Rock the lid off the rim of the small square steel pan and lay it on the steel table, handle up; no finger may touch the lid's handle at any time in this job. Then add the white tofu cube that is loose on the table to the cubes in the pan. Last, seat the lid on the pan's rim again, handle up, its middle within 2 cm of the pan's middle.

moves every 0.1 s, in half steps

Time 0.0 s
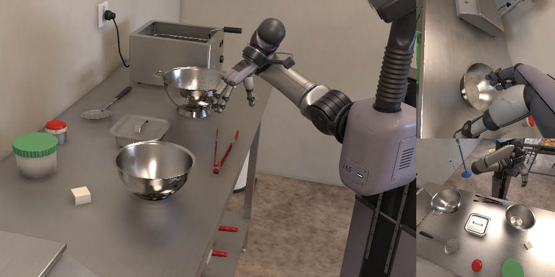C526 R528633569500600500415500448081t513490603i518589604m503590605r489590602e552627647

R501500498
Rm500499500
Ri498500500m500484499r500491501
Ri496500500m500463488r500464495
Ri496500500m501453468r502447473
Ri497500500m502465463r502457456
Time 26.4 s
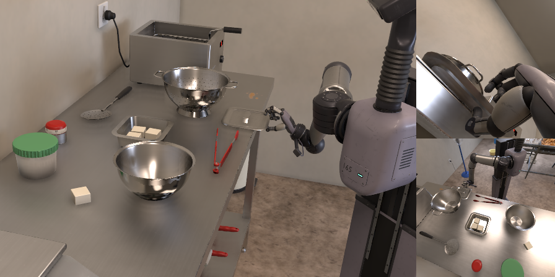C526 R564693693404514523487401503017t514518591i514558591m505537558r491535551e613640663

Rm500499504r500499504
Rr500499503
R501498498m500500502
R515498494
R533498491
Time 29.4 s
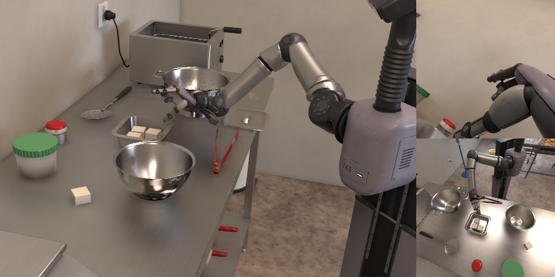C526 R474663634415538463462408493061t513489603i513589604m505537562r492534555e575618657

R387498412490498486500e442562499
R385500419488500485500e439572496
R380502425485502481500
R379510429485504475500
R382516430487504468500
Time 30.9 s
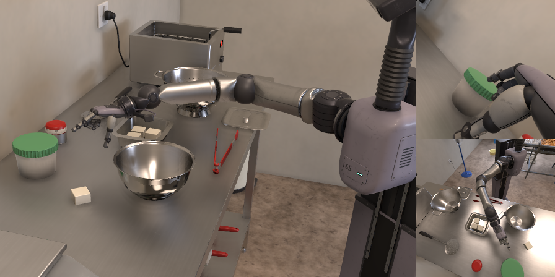C526 R433671589459583462419448474061t513489603i513589604m505537562r492534555e541647638

R485512392530486467500
R485512376533492468500
R488506362533498470500
R497500358536502472500
R515498361536502474500
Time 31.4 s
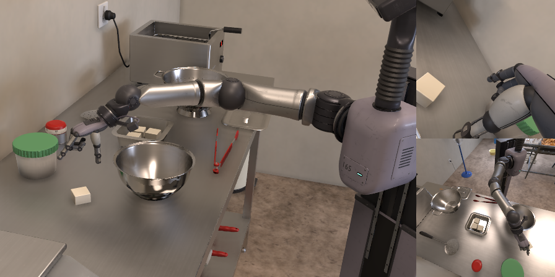C526 R431674562482597483411477461061t513489603i513589604m505537562r492534555e528642613

R526496381535502476500
R523496425523502484500
R513496465
hold
hold
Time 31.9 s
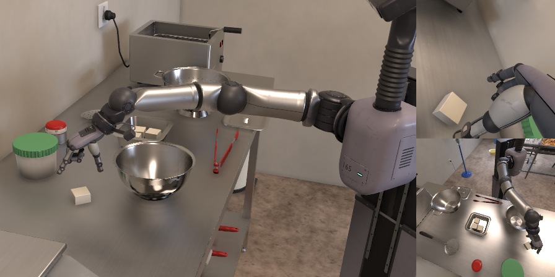C526 R434674550491600496409490460061t513489603i513589604m505537562r492534555e526637594

hold
hold
hold
R506498498
R506496500
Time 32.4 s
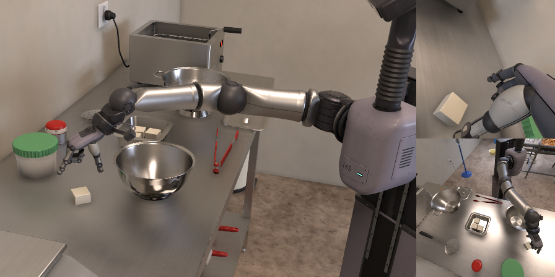C526 R434674550491600496409490460061t513489603i513589604m505537562r492534555e526637594

R506496500
hold
hold
hold
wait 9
R503508497t500511501i500495501
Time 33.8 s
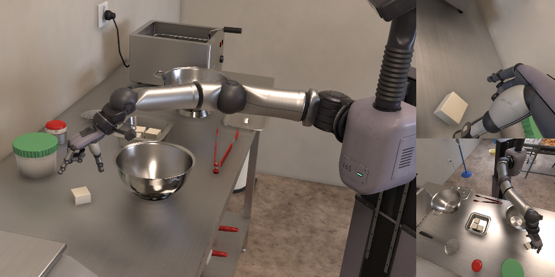C526 R435674550491600496409490460061t513490603i513589604m505537562r492534555e526637595

R503518495502500499500t500517501i500489501
R501528496t500515501i500488501
R501530496t500506500i500488500
R501530496t500504500i500494500
R503528495501500498500i500499500
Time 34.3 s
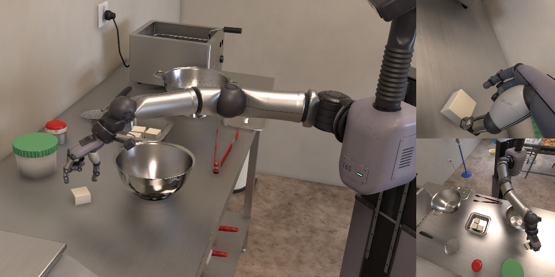C526 R434680549492600497409491460036t513506604i513573605m505537562r492534555e526640594

R503526495t500505500i500499500m500500499
R503526495t500501500i500498500m500500501
R501524498t500501500i500496500m500500499
R502520499t500499500i500498500m500500501
R502518499
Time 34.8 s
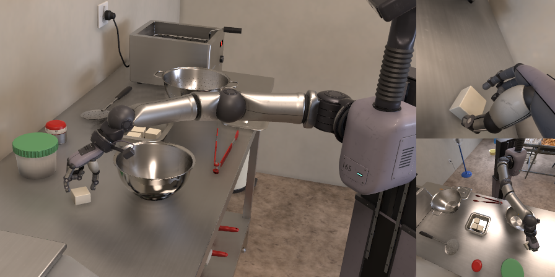C526 R434686549493600497409492460033t513508604i513570605m505537562r492534555e526642592

R504518499
R504518499
R502518499
hold
hold
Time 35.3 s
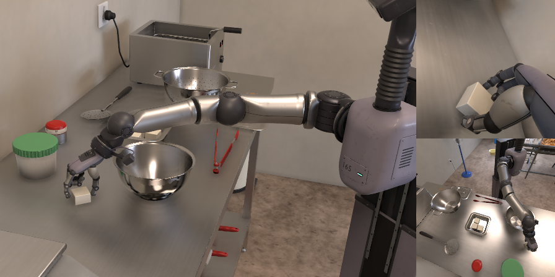C526 R434690549493600497409492460033t513508604i513570605m505537563r492534555e526644591

R504500499
Rt500504500i500495500
Rt500505500
Rt500505500i500495500
Rt500504500i500497500
Rt500501500m500500499
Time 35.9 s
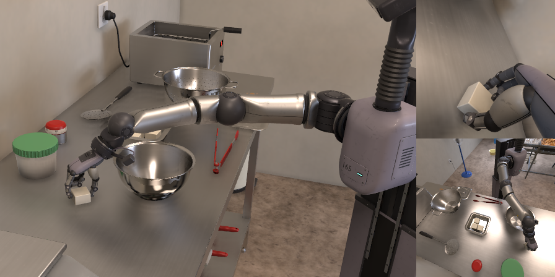C526 R434690548493600497409492460025t513513604i513564605m505537562r492534555e526644591

Rt500501500i500498500m500500498
Rt500501500i500498500r500500499
Rt500502500i500498500m500500498
Ri500498500
Rt500502500i500498500r500500499
Rt500502500i500498500
Ri500498500
R502494499t500502500i500498500
R502480499e499500502
R502466501
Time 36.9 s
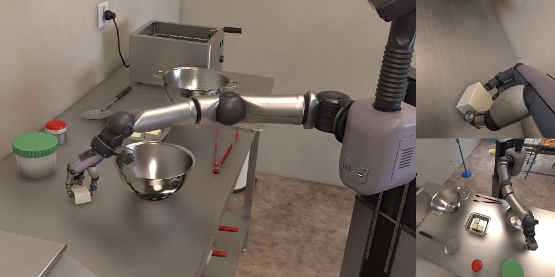C526 R434689548493600497409492460022t513515605i513562605m505537560r492534553e526644591

R505458517500498500500
R507460535m500500501r500500501
R512468561
R517478578500498500500
R522482589
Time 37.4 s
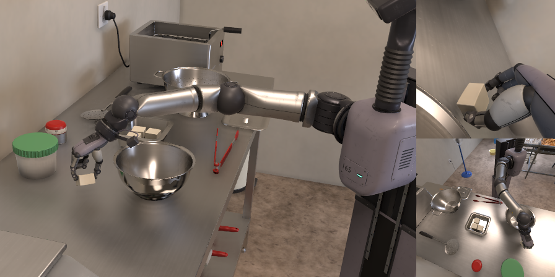C526 R436682559493600497409492458022t513515605i513562605m505537561r492534554e526641602

R527484592500498500500
R533484591
R537486590
R538486589e534506588
R542484586500502500500
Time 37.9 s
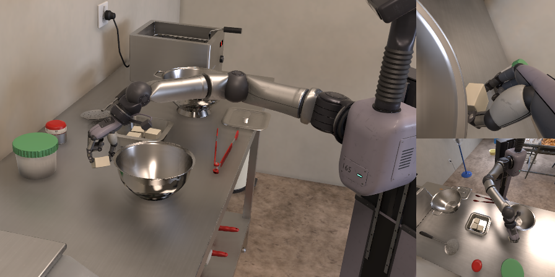C526 R443679579493600497410492458022t513515605i513562605m505537561r492534554e532640624

R544482586
R545480583500502500500m500500501
R545480583499502498500
R545480583499504498500
R547480583
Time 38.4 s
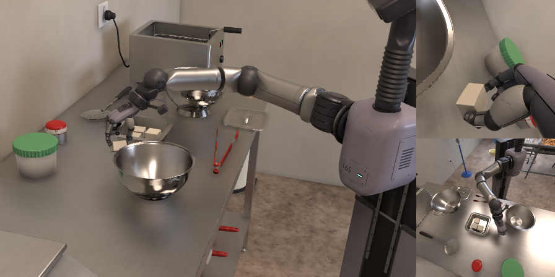C526 R452676598493600497409492460022t513515605i513562605m505536562r492534554e542641640

R547480583500502500500
R549484582500502500500
R547488583500504500500i500502500m500500501r500500501
R547494583
R540498570
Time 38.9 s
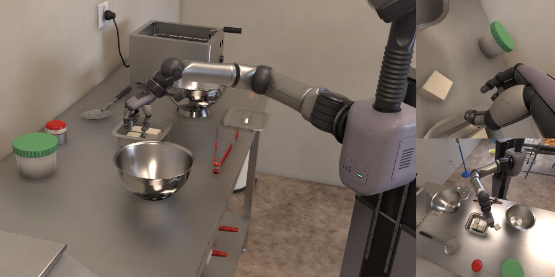C526 R462673616492600497408492462021t513516605i513563605m505536562r492534555e554643652

R525500541
hold
hold
hold
R500502477500492500500t500494500i500505500
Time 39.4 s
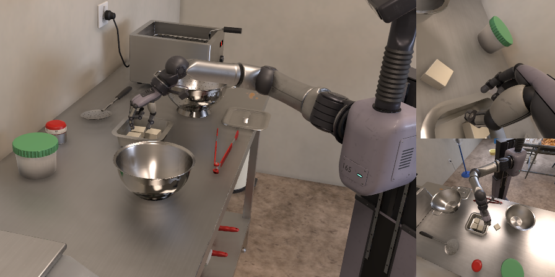C526 R464673620493600497408492462021t513516605i513563605m505536563r492534555e558644654

R499506457500484500500t500490500i500510500
R496510439500480500500
R493510436500478500500
R494512438500478500500
R495512443501480502500
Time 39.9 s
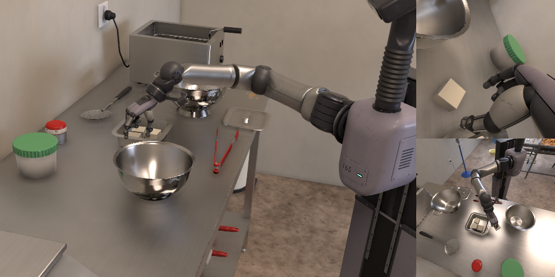C526 R463675609493600496414492450036t513506605i513573605m505536563r492534555e554643651

R498516453499484502500
R498522463498488501500
R500528477500492500500
R501530487
R503532495
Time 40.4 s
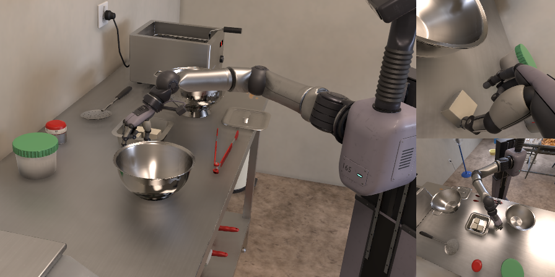C526 R462681602493600495419491442036t513506605i513573605m505536563r492534555e551643649

R503532497
R502528499
R502524499
R502522499
R502520499
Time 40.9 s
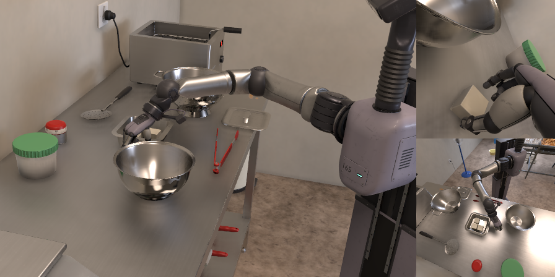C526 R462688602493600495419492442036t513506605i513573605m505536563r492534555e551644649

R501518498
R501516498
R501512498
hold
hold
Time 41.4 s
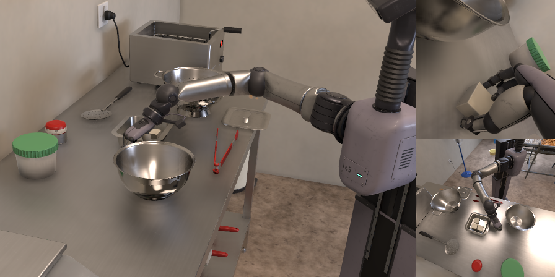C526 R462691602493600495419491442036t513506605i513573605m505536563r492534555e551644649

Rt500505500i500496500
Ri500489500
Rt500505500i500490500
Rt499504500i500495500
Rt499504500i500498500
hold
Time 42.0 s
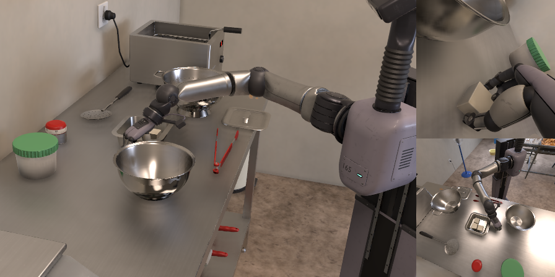C526 R462691602493600495419491442025t513512605i513563606m505536563r492534555e551644649

Rt500504500
Rt500502499i500496499m500500499
Rt500502499i500495499m500500498r500500499
Rt500502500r500500498
Rm500500498
R502498499r500500498
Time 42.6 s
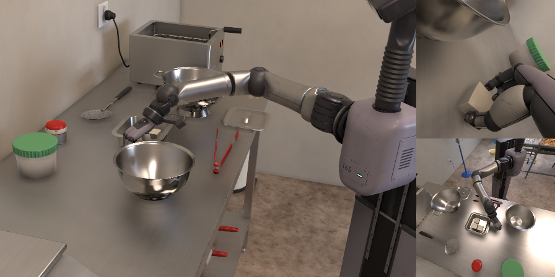C526 R462691602493600495419491442022t512514605i513560605m505536560r492534554e551644649

Ri500497500
Rt500503500m500500499
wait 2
Rm500500501r500500501
R499500498
Rt500502500
Ri500498500m500500501r500500501
Rt500501500
R502498499
Rm500500501
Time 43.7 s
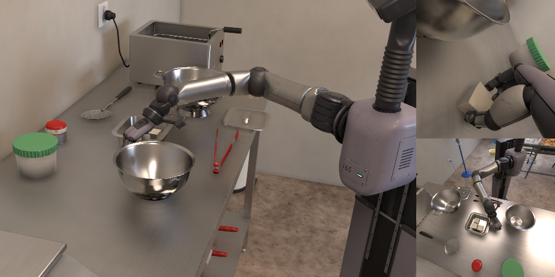C526 R462691602493600495419491442021t512515605i512560605m506536560r492534554e551644649

R502492499
R502482499r500500501
R501472498
R501464498
R501458498
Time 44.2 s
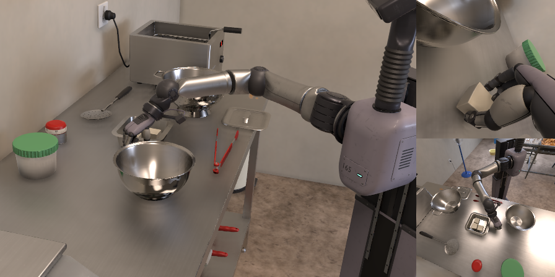C526 R462686602493600495419491442021t512515605i512559605m506536561r492534555e551644649

R501452498
R502450501
R503452505
R504458514
R506466523
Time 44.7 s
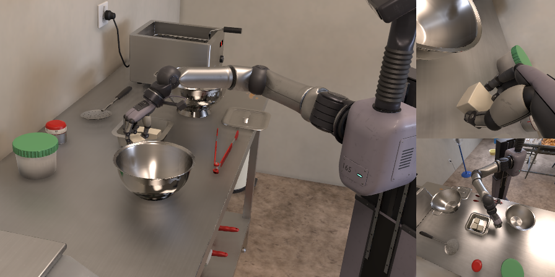C526 R462677603493600495419491442021t512515605i512559605m506536561r492534555e551643649

R511476534
R514486546
R516492554
R518496559
R518498559
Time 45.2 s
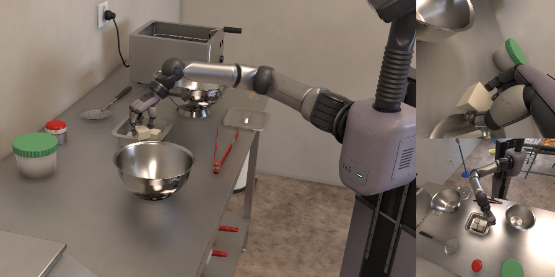C526 R465674614493600495419491442021t512515605i512559605m506536561r492534555e556644653

R518500559
R516500560
R517500562
R514504552
R512510538
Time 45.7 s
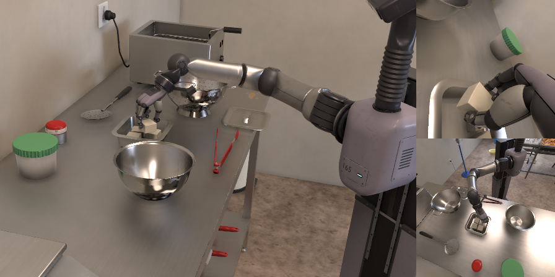C526 R468675626493600495419491442021t512515605i512559605m506536561r492534555e561646656

R508512521
R505508509
hold
hold
hold
R501514498
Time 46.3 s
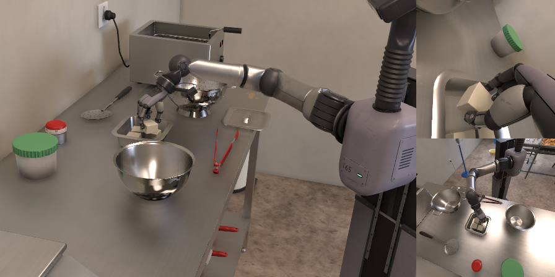C526 R469677629493600495419491442021t512515605i512559605m506536561r492534555e563647657

R501530498
R501540498
R501542498
R501538498
R502536499
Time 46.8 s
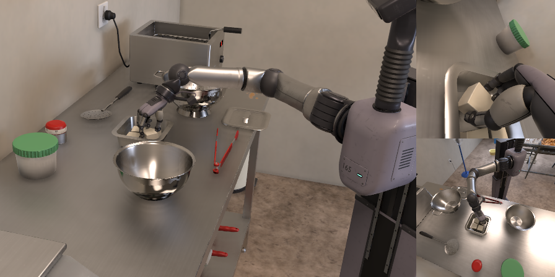C526 R469685629493600495419492442021t512515605i512559605m506536561r492534555e563647657

R502528499
R502524499
R501514498i501500500
Rt500499500i500504500m500500501
Rt500498500i500506500
